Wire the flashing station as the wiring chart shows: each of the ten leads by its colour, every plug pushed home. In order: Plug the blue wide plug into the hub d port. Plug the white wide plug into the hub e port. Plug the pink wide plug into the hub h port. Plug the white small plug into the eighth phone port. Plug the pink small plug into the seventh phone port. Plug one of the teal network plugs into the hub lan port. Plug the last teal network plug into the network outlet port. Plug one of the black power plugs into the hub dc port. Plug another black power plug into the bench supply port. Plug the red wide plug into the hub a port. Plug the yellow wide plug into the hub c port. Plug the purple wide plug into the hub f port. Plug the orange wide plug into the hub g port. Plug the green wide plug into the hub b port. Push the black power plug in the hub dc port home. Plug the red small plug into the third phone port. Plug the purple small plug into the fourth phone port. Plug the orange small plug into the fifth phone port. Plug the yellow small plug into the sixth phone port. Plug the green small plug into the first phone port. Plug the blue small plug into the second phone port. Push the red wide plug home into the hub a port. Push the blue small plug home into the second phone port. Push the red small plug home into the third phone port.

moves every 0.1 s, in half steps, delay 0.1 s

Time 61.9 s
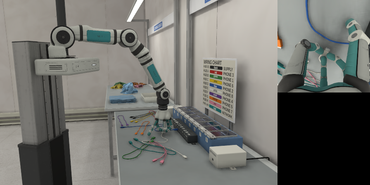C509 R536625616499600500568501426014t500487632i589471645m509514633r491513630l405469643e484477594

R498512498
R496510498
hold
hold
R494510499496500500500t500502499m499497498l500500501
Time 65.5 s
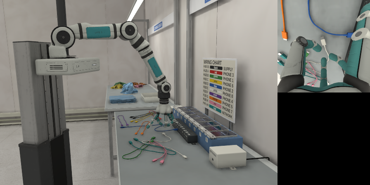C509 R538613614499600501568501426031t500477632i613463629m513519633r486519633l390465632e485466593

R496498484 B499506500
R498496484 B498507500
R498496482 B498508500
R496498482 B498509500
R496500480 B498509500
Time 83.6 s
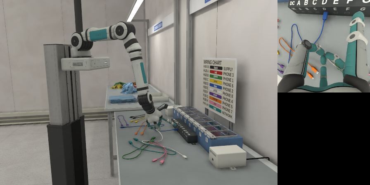C509 R529614612539582542445557440008t500490631i602467639m508508631r491511633l403469642e481464600

R503502508500548500500m497499499
R513504507500550498500
R525508508500550498500
R535514511500548500500t500501500
R541516512498546500500r503498498
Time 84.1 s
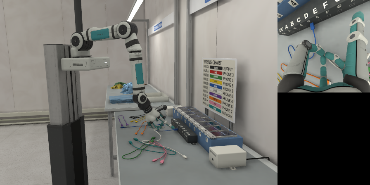C509 R534616613553582523425558468007t500490630i602467639m508508631r491511632l403469642e484464605

R545518512498540500500
R547518509500526498500
R545518506500514498500
R541518504r504498498
R537516504500502500500
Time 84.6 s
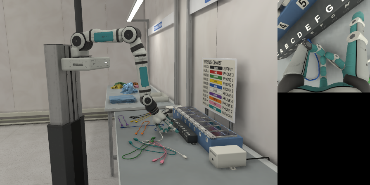C509 R547621616557582508419557489007t500491630i602467639m508507631r491510632l403469642e489470617

R520508502
hold
hold
hold
hold
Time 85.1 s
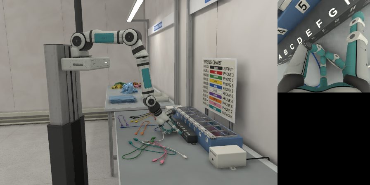C509 R551623616557582508419557489006t500491630i602467639m508507631r491510633l403469642e490473619

hold
R498498500
R502500500500502500500r503498498
R506504499500506500500
R508506497500508500500
R508506497500508500500l495498496
R506504497500508500500
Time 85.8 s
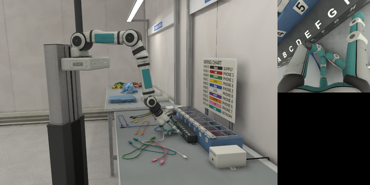C509 R553625616557582505418557493006t500491630i602467639m508507631r491510633l403469642e491475620

Ri501499499
hold
hold
Ri503499498l495497496
Rt500498501i507498494m498501500r503499499l488495491
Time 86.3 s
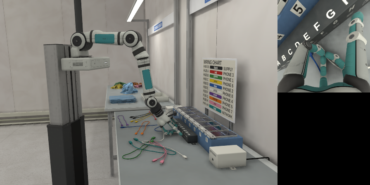C509 R553625616557582504418557495006t500491630i601467639m508507631r491510632l401469641e491475621

R500498498t500497502i506498495m499502501r502500500l485494487
R502500498i509497492m499503501l489495491
R502500498t500497502l493496493
R502500498t500499501m498503500l495496495
Rr503500500l495496495
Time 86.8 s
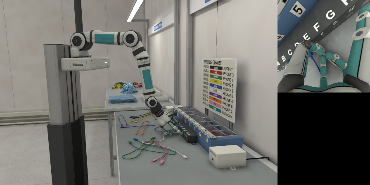C509 R553625615557582504418557495010t500488632i611464630m509509632r491510633l389465632e491476621

Rm497502500r503500499l496496495
Ri501500499r504499499l496497495
Rm497502500l499499498
Rm496502500l500499499
Rr505499498
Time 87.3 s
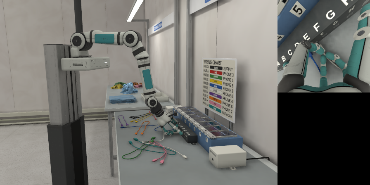C509 R553625615556582504418557495010t500488633i613463629m509510633r491510633l387463629e491476621

Rl500499499
Rl500499499
R500498500m496502499l500499499
R502498502m495502499r505499497
R504498502r505498497l495497493
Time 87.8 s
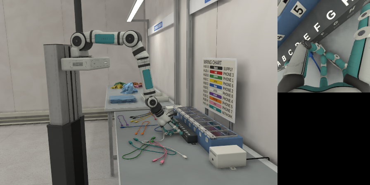C509 R554625616557582505418557494010t500488633i613463629m509510633r492511634l389464631e491475621

R508498499m495501499r505498497l495497492
R508498499498500498500r506498497l494496492
R510496501500500496500m495501498l495496492
R510494503499498494500m494500498r506497496l496496492
R512492501499498492500l499497496
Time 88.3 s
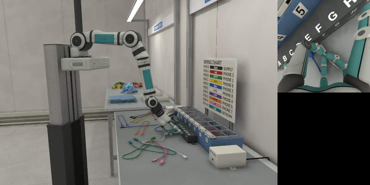C509 R554625616558581506419558493011t500488633i613463629m509512634r492512634l387464629e491476621

R514492501501498492500r506495495l498497495
R514492501501498492500m494498497l497497494
R514494501m494496496r506493494l496498493
Rr507493494l495498492
Rm494495496r507492494l497500497
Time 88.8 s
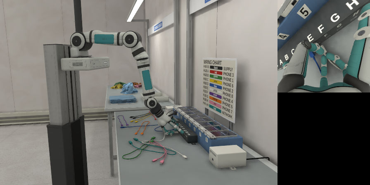C509 R555624616561579507421561491013t500488633i613463629m508513634r491513634l387462628e491476620

Rm494494496r507492493l500502500
Rr508492493l501502501
Rr508491493l502502503
Rm493494495r508491493l503501502
R514492499500500496500m493494495
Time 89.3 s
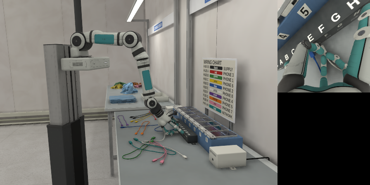C509 R555624617561579507421561491011t500488633i613463629m508512633r491512633l389464631e491477620

R516490498499498492500m493494495r509491492l498499498
R518490498501498490500l496498496
R520488500501498490500m493494495l497498497
Rr510491492
Rm493493494
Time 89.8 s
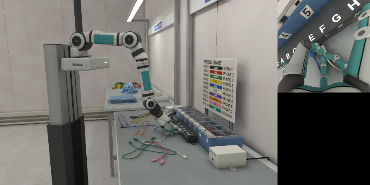C509 R555624617564577509424564490011t500488633i613463629m508511633r491511633l387463629e490477619

hold
hold
R522492498r511491492l500501501
Rr511491492
R520492498m492493495
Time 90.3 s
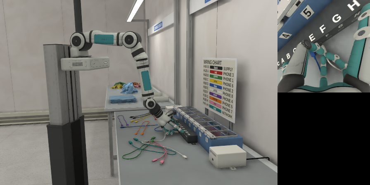C509 R555624617564577509424564490010t500488633i613463629m508510633r491510633l387463628e490477619

R514494499500498500500
R508494497498498504500r511491492
R504496496499500506500r511492492
R498498498499500506500m491496495r512494492
R492498499499500508500
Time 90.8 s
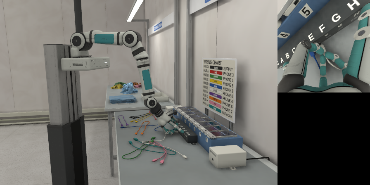C509 R554624616560580508421561490006t500488633i613463629m508507632r492507632l387464629e490476619

R490498499499500508500m491498495r512496492
R490498499m490499495r512497493
Rr511498493
Rm490500495r512499493
Rm490501495
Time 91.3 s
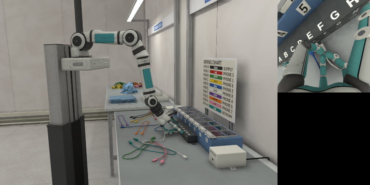C509 R553624616557582508419557489006t500488633i613463629m509507632r492506632l387464629e491474619

Rr512500493
R498496500500494500500m489501495r511500493
R496494502500492500500m488502495r511500493
Rr511501493
R496496500500498500500r511501494
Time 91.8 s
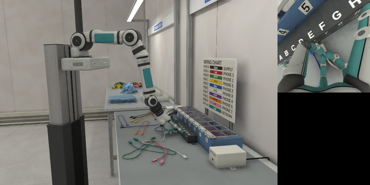C509 R553623617556582510419557486008t500488633i613463629m509509632r493508632l387464629e490474619

Rm488501496
Rm488501496
Rr512500494
Rm488501495
hold
R500500500
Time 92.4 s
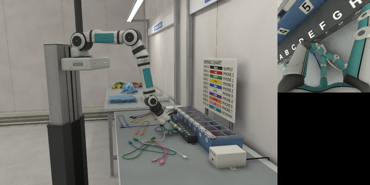C509 R553623617556582510419557486009t500488633i613463629m508510633r492510632l387464629e490473619

R504500500m488500495r513499494
R504500500
R504500502
R506500501
R506498499500500498500m487499495
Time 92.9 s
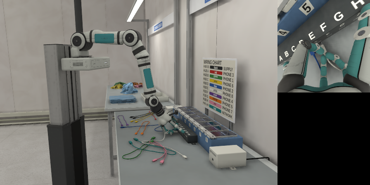C509 R554624617556582510419557486010t500488633i613464629m508511633r492510633l387464629e490474619

R506496499500502496500
R506494499501502494500
R508494499501502492500m487498494r514498493
R510494499501502490500
R510494499501502494500m487497493r514496492
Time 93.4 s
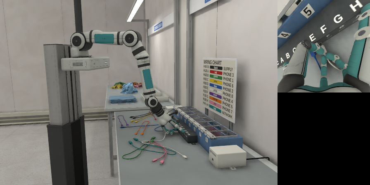C509 R555623617560580509421560488012t500488633i613464629m508512634r492512634l387464629e490475620

Rm487496493
R510496499m487495492r514495491
Rr514494491
Rm487494492
R510494501500500496500m487494491r515494490
R512494501501500494500r515493490
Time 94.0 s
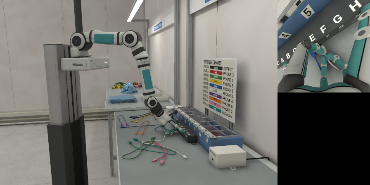C509 R555623617560579509422561489012t500488633i613464629m508513634r492512634l387464629e490476619

R514494501501500492500m487493491
R516492498501500492500m487493491r515492490
R518490500501502492500m487492491
Rm487492490
R518494500499500494500m487491490r515491489
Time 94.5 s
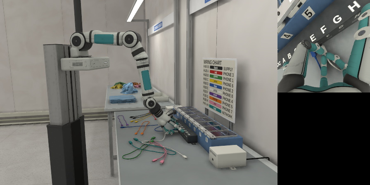C509 R555623617564577509424564491012t500488633i613464629m508512633r492512633l387464629e490476619

hold
Rm486492490
hold
hold
R512492499499500494500m485493491
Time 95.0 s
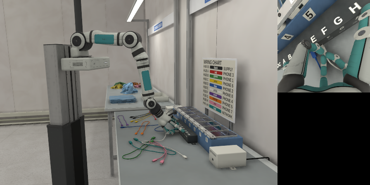C509 R556623617565576509425565490009t500488633i613464629m509510632r493510632l387464629e490477619

R512490499501500490500
R514490501501500490500
R518490500m485493490
R522492502
R522490502m484493490
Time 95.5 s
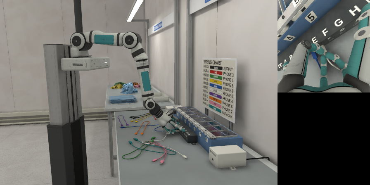C509 R557622617567573509427568491009t500488633i613464629m508510633r493510633l387464629e490478619

R524490502
R526492501m484493490
R526494501
R526496501
R526496501
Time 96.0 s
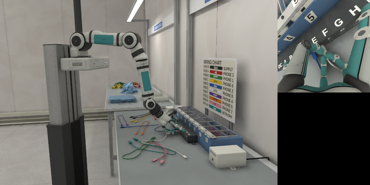C509 R557622617567574509427568491009t500488633i613464629m508510633r492510632l387464629e490478619

Rm483493490r515493490
hold
hold
R510498499t500496500m485496490r513496491
R498500498t500493500m488500491r510500492
R496500498t500493500m489502491r509502492
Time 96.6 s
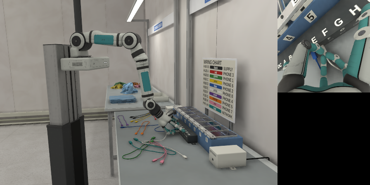C509 R557623617568573509428568491010t500487633i613464629m508510633r492510633l387464629e490479619

Rm490503492r509503493
R496496500m490503494r508503494
Rm491503494r508503495
Rm492503495r507503496
Rt500499501m493503496
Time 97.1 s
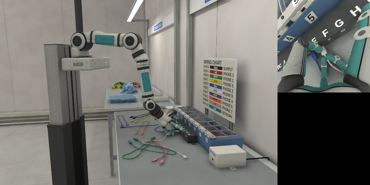C509 R558623617569572509429569490018t500481632i613464629m508514630r491514630l387464629e490479619

R492498499t500497501m494504497r506504498
R494496499t500493501m497506498r503507498
R498494500t500492501m498507499r502507499
Rt500492500m499507499r501507499
Rt500494501m499506500r501506500
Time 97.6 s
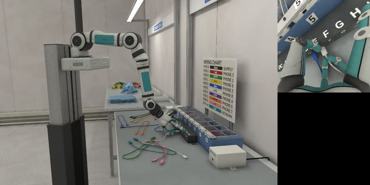C509 R558622617569572509429569491029t500476632i613464629m508520629r491520629l387464629e490478619

Rm501503501r499503501
Rm503501502r498502502
Rt500498502m500503502
Rm501502502r497501502
Rt500500502m501502502r497500502
Rm502501502r496499502
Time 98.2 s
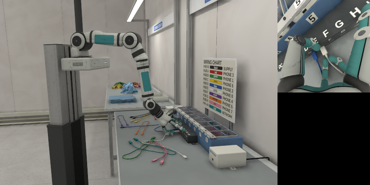C509 R558622617569572509428569491036t500472632i613464629m510523631r490523631l387464629e490478619

Rm503500502
Rt500497501m506503502r496501501
R502498500t500494501m508504501r496502500
R504498500m508504501
Rt500494501m508503501r497502500
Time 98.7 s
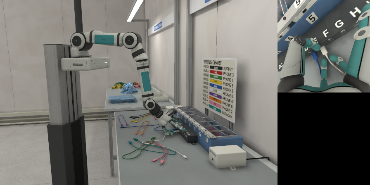C509 R558622617568572509428569491039t500472632i613464629m514524632r484523633l387464629e490478619

R502498500m506502501
Rm505502501
hold
Rt500498502m501501501
hold
Rt500499502m499500500
Rm498500500
Rr501499500
R500498498t500503501m496497500r503496500
